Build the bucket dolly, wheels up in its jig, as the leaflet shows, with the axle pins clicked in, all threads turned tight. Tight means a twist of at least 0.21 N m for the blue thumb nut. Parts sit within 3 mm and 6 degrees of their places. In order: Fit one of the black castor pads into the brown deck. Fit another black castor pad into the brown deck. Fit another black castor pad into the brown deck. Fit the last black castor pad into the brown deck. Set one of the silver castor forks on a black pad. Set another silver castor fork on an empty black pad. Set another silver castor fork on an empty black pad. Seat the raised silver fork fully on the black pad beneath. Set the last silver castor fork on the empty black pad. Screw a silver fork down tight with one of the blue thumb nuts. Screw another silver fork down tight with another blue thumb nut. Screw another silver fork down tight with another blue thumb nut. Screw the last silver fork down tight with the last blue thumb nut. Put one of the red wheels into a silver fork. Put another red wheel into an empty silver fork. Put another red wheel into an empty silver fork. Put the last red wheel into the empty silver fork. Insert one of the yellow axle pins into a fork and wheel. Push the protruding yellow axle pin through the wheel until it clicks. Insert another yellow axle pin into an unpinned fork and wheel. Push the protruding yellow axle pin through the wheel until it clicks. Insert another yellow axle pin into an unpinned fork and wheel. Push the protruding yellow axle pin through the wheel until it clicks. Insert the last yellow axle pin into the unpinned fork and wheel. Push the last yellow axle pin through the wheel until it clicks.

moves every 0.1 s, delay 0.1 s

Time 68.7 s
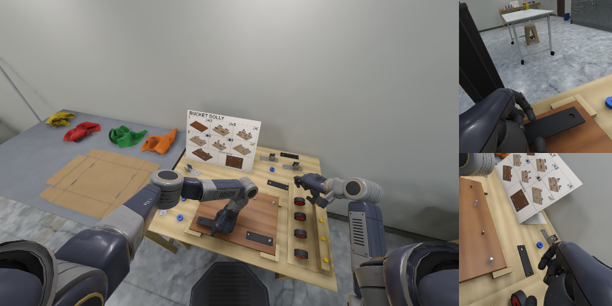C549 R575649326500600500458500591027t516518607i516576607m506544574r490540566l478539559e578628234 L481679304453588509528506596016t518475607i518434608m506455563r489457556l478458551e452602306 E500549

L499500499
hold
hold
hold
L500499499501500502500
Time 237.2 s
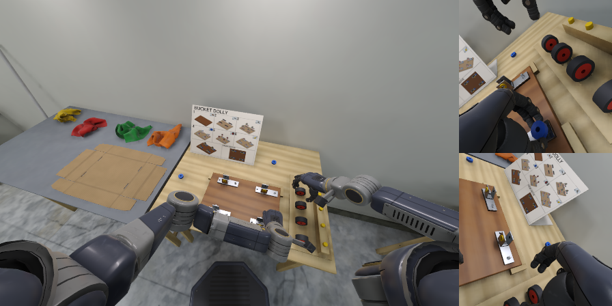C549 R574649327500600500458500591054t514512624i524581625m506581625r490540566l479539560e625564245 L544677301501600500473500404022t515472624i524434625m506436625r490457556l478459551e461613294 E500549

L500499500501500501500t500503500i499497500m500497500
L501501505t500504500i499496500m500496500
L501502512t500509500i500492500m500490500r500502504l500500503
L495502515m500492500r500501503l500501503
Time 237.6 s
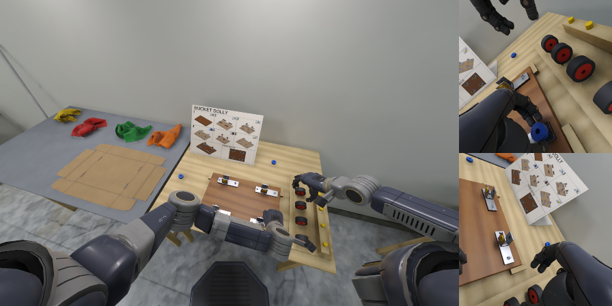C549 R574648327500600500458500591054t514512624i524581625m506581625r490540566l479539560e625564245 L545678304500600500473500404036t514480625i523429625m506430625r490457557l478459552e462613295 E500549

L490501516t501503500r500502507l501502506e489497506
L493500518r500501504l500501503e493495507
L501499520t500496499r500500504l500500503
L510499515t501492499r500500502l500500502
